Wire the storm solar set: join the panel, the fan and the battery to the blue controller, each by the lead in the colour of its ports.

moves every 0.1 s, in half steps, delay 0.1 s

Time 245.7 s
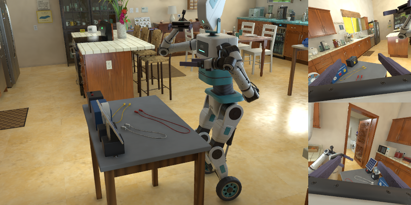C520 R539549753482507402402497518128e515600855 L543591679419507559559506581128e640641669

hold
B500500503
B500500510
B500500519
L501500499 B500500529
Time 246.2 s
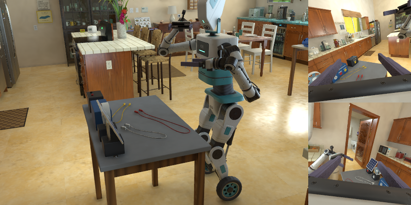C520 R540549750486507401401497514128e513600852 L547591676417507555556506583128e643641670

B500500539
R502500499 L502500499 B500500548
B500500555
B500500561
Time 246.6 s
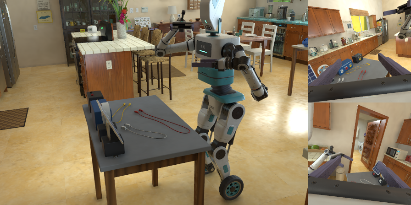C520 R545549740499507400400497501128e505600836 L562591668410507544544506590128e659641675

B500500567
L502500499 B500500572
R501500497 B500500576
B500500578
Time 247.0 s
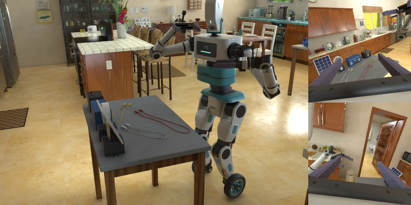C520 R556549725520507402402497479128e496600810 L589591659403507523524506597128e682641687

R500500500 B500500579
B500500578
B500500577
B500500574
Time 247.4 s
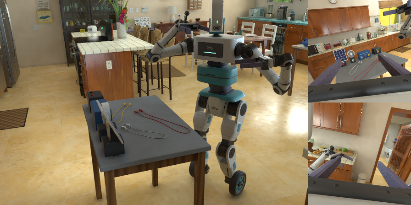C520 R572549712543507410410497456128e494600780 L620591655400507499500506600128e703641705

B500500570
B500500565
B500500560
B500500553
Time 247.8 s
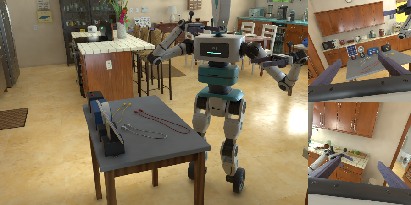C520 R588549705561507421421497439128e497600755 L646591659403507479479506598128e718641724

L498500500 B500500544
B500500535
R498500502 B500500526
L498500500 B500500517
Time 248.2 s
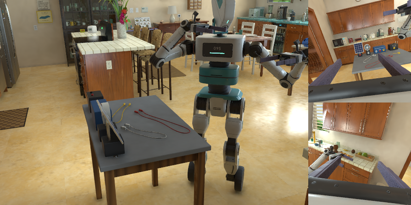C520 R598549702570507429429497430128e501600742 L661591663406507467468506594128e724641736

L496500499
R498500500 B505500501
B514500499
B526500500
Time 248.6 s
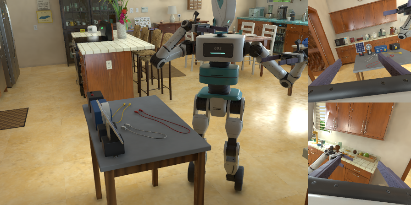C520 R597549699570507429429496430128e500600738 L660591660406507467467506594128e723641735

B536500500
B545500500
B552500500
B558500500
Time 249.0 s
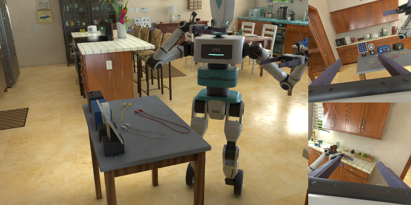C520 R590549682570507429429497430128e494600720 L654591643406507467467506594128e717641717

B563500500
B565500499
B565500499
B564500500
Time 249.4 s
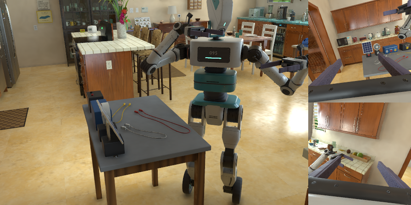C520 R579549651570507429429497430128e484600694 L642591613406507467467506594128e707641690

B561500500
B556500500
B549500500
B541500500
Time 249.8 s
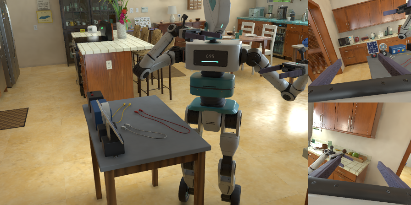C520 R570549629570507429429497430128e475601670 L634591590406507467467505594128e698641666

B531500500
B521500500
B510500500
B502500497
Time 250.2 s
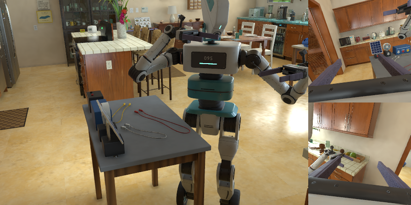C520 R567549621570507429429497430128e471601661 L631591583406507467468505594128e694641657

B499500489
B500500479
B501500469
B501500459
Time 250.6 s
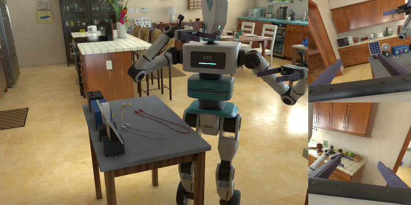C520 R562549623564507424424497435128e469601668 L622591580404507474475506597128e691641651

R498500502 L498500500 B500500450
B500500443
B500500437
L498500500 B500500431
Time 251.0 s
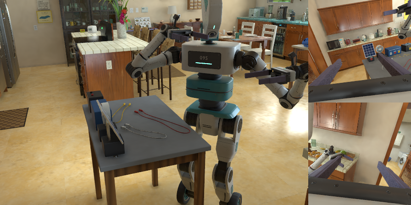C520 R547549630550507413413497450128e464601689 L598591576401507492493506600128e681641634

B500500426
B500500423
B500500422
B500500422
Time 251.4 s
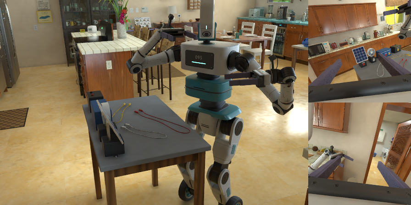C520 R531549641528507404404497472128e464601718 L568591577402507516517506598128e661641614

B500500424
B500500427
L500500500500500500500 B500500431
B500500436
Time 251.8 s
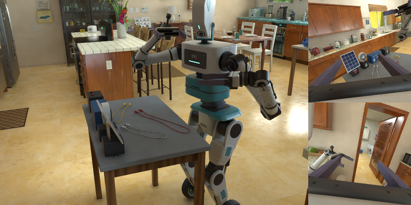C520 R519549654508507401400497492128e470601746 L543591584407507535536506593128e639641599

L502500499 B500500442
B500500450
B500500459
L502500499 B500500469
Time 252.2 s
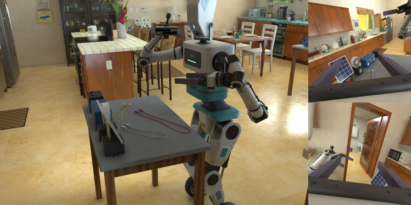C520 R512549665492507401400497507128e478601763 L525591592413507550550506586128e622641592

B500500479
R500500497 L502500499 B500500489
L503500497
hold
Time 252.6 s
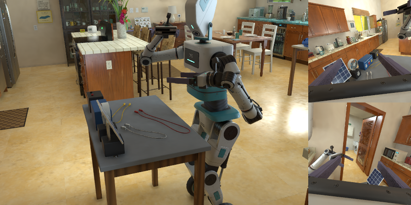C520 R511549668488507401401497511128e481601768 L520591594416507553553506584128e617641591

hold
hold
E498500
E482503
E453509
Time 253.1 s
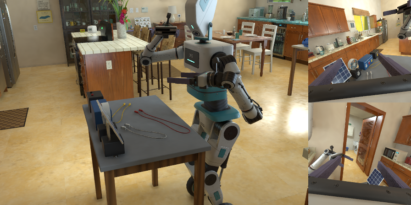C520 R511549668488507401401497511128e481601768 L521591594415507553553506584128e617641591

E420515
E395520
E386522
E396520
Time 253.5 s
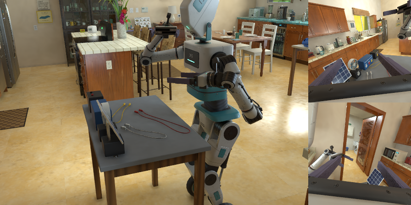C520 R511549668488507401401497511128e481601768 L521591594415507553553506584128e617641591

E424515
hold
hold
hold
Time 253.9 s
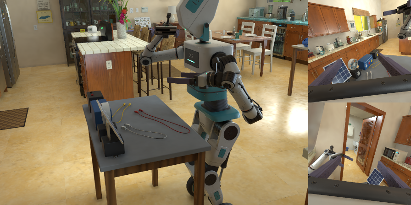C520 R511549668488507401401497511128e481601768 L521591594415507553553506584128e617641591

hold
hold
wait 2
R500500500500500500460 L489522506495502493500
R500500500500500500460 L477546514493504486460
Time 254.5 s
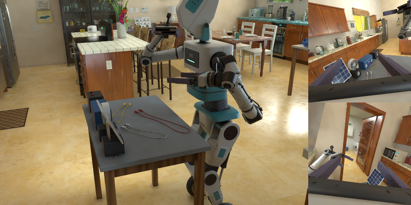C520 R511549668488507401401497511128e481601768 L520593595416510553554506584128e618640591

R500500500500500500460 L466568518490504480460
R500500500500500500460 L459582522488504479460
R500500500500500500460 L456586524490504480500
R500500500500500500460 L456586524489504482460
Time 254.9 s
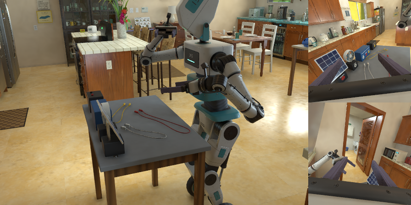C520 R511549668488507401401497511064e481601768 L511609600421526555558504582105e618638588

R500500500500500500470 L459586522489504482460
L459586522489504482460
L457586522489502482460
L456586524487502481475
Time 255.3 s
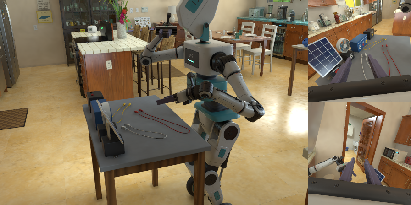C520 R511549668488507401401497512034e481600768 L500631606428543555561501579033e616634585

L456584524486504481500
L459582520486504481500
L468564516487504481500
L478540510491502486500
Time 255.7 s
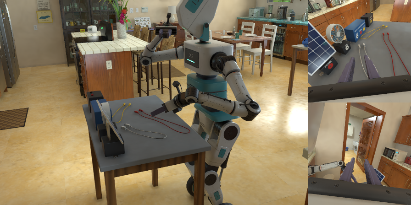C520 R511549668488507401401497512034e481600768 L493646610437557553564500577033e607630579

L489518504493500493500
hold
L500500500500500500500
hold
hold
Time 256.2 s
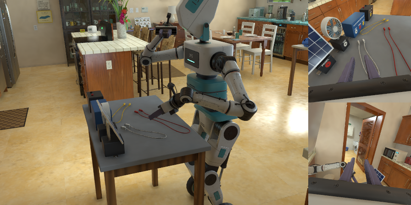C520 R511549668488507401401497511034e481601768 L492649610439560551564500577033e605630579

R498504498500500498500 L500498500
R498514489504500493500
R496526481509500484500
R493540472515500475500e497496483
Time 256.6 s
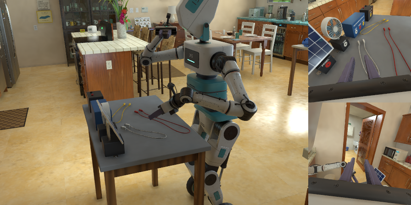C520 R510552666489510401401501511034e481601766 L492648610439560551564500577033e605630579

R495558464519502467500e497496483
R495574456524506462500e496494479
R495590452529508457500e498494471
R495606452536512452500e497494467
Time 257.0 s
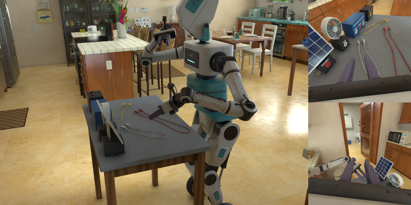C520 R509568656492531405406528518034e480600761 L492648610439560551564500577033e605630579

R497624456541518449500e499488463
R499638463545524450500e500490461
R501650474548530453500e503490456
R501660486554538456500e501490453 Le497506504
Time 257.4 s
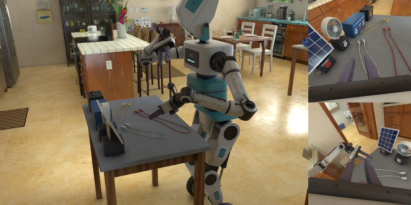C520 R509594649494560420424549542034e480598752 L492648610439560551564500577033e605630579

R498664500557546462500e501488455
R493664517557552471500e503488456
R485660536555558479500e507488455
R477652554555562489500e510488453
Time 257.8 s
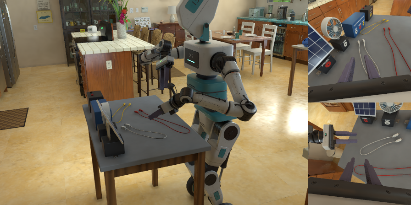C520 R507635651490591460466535587034e481596742 L492648610439560551564500577033e605631579

R468638569553564501500e509486457
R460622578549564510500e511488457
R452602586545564519500e513490458
R445580591541560529500e512488462
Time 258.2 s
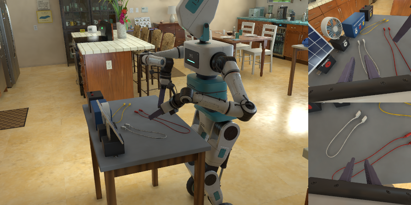C520 R498663668476597505513498599034e483594733 L492648610439560551564500577033e605630579

R439560588534556535500e514492462
R438542583529552538500e513492468
R439524578524546542500e512488472
R441512570520538541500e511494474
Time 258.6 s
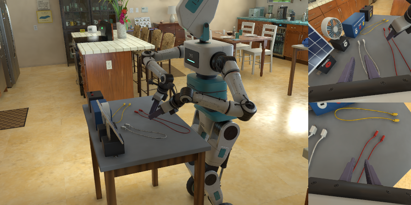C520 R486673685460584536549486586034e486592725 L492648610439560551564500577033e605631579

R447502559515532538500e511494478
R455494550511526535500e507496485
R463492540508520530500e507498487
R472492527505514524500e507494487
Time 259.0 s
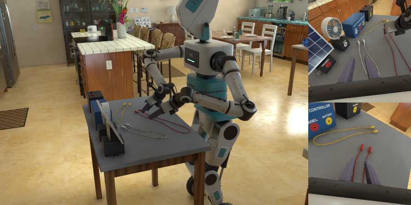C520 R474672698449565557572496570034e488591722 L492649610439560551564500577033e605631579

R482492517503508515500
R492498509503504507500
R498500502
hold
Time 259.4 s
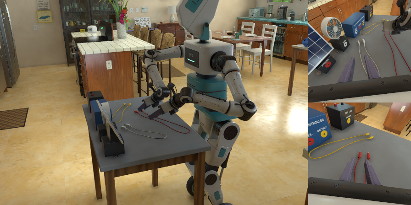C520 R472671701447560560575500566034e489590720 L492648610439560551564500577033e605630579

hold
hold
R489506512
R479514524500498500500
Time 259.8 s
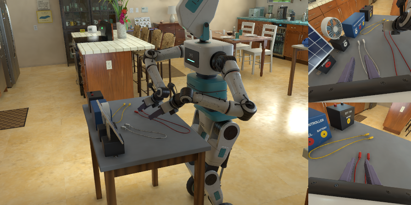C520 R471672702447560560575500567034e488590721 L492648610439560551564500577033e605630579

R473518533
R472520535
R473524533
R476528528
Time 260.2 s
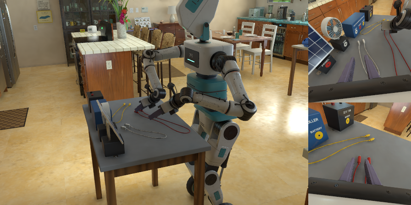C520 R465676709446560559574500567034e485591727 L492648610439560551564500577033e605630579

R482524521
R490516510
R495508505
hold
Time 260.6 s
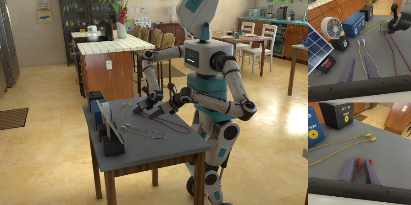C520 R462680712446560560574500567033e485593729 L492648610439560551564500577033e605630579

hold
R498502502500500500467
hold
hold
hold
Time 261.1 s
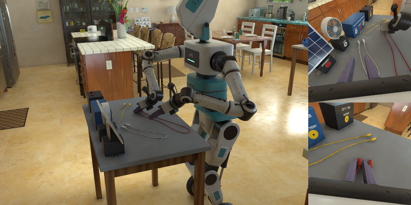C520 R462680712446560560574500567012e485593729 L492648610439560551564500577033e605630579

hold
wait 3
R495484495500494500500
R490464488500488500500
R487452481500478500500
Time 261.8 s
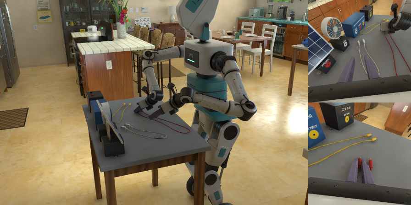C520 R461678711444560558572500570012e484590730 L491648610439560551564500577033e605630579

R486452477500470500500
R485460474500466500500
R485468474500464500500
R483474472500464500500
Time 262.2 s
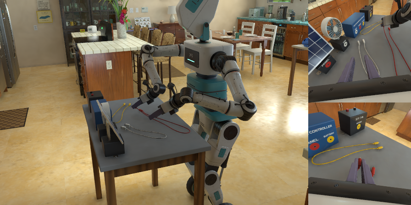C520 R458668706432560543554500584012e483580733 L492648610439560551564500577033e605630579

R484480470500466500500
R482488470500466500500
R480494467500464500500
R476498467500464500500e491500533
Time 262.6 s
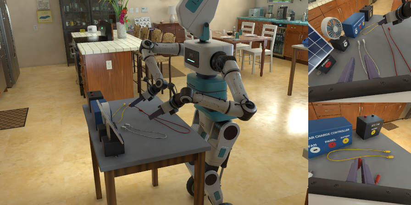C520 R454664698423560521526500597012e483575736 L492648610439560551564500577033e605630579

R474502466500466500500
R472508466498464500500
R470510465498464500500
R466514467500464500500
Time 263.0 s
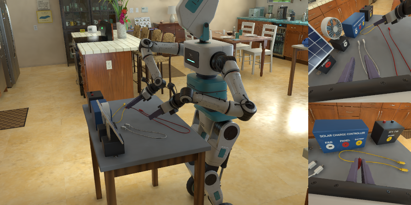C520 R448665692420560502502500600012e481575743 L492648610439560551564500577033e605630579

R462516466500464500500e492508539
R458518467500464500500e489526553
R455518470500466500500e491536555
R457518473498478500500
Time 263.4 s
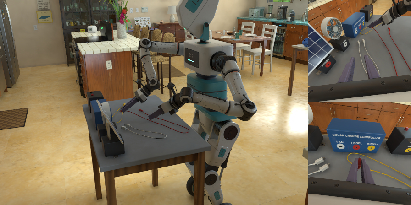C520 R440669684422560481475499597012e480579753 L492648610439560551564500577033e605630579

R462514478
R478508487
hold
R500500500
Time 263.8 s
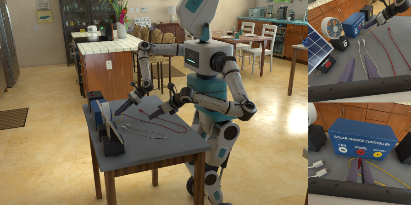C520 R433672680424560475469500595012e479581753 L492648610439560551564500577033e605630579

hold
hold
R496498499
R492496498
R489494496
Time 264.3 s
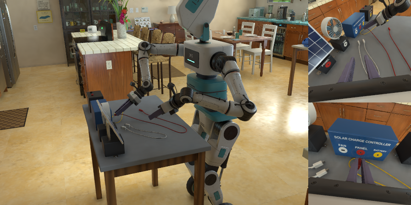C520 R432671680424560475469500595012e479581753 L492648610439560551564500577033e605630579

R489494496
R491496496500498502500
R490496498e499510504
R490498498e498514508
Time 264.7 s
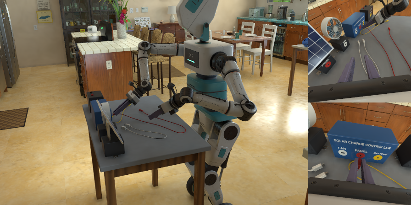C520 R430670680424559475469500595012e479582754 L492648610439560551564500577033e605631579

R492498498e499514506
R492502498500500500500e500508502
R492506498e500508502
R493506496
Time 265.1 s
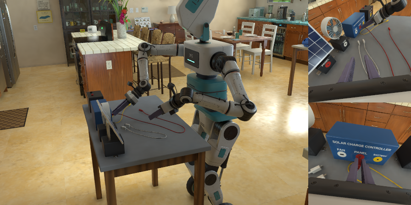C520 R428671679424559475469500595012e479584755 L492648610439560551564500577033e605631579

R494504499
R495502497
R491498496
R487496495
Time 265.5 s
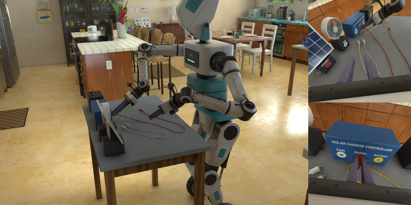C520 R427671679424560475469500595012e479584754 L492648610439560551564500577033e605630579

R483496494
R483496494
R479496494
R475496493
